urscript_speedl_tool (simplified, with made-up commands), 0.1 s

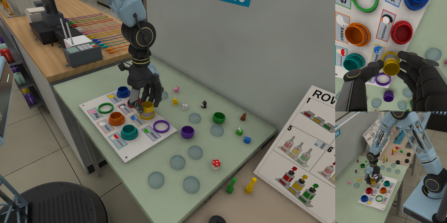R -77 485 609, 2 100 2, 54 -3 84, 41, tips 0 -31 176, 30 25 177, 0 32 178, -30 28 178. Base. Camera 548, 2 65 76, 100 -2 0

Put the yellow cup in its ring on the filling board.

speedl(in_tool([0.011, -0.005, 0.060, 0.00, 0.00, 0.00]), a=5)
rq_move(212)
set_thumb([0.000, 0.000, 0.000])
set_index([0.000, 0.000, 0.000])
set_middle([0.000, 0.000, 0.000])
set_ring([0.000, 0.000, 0.000])
set_base([0.000, 0.000, 0.00])
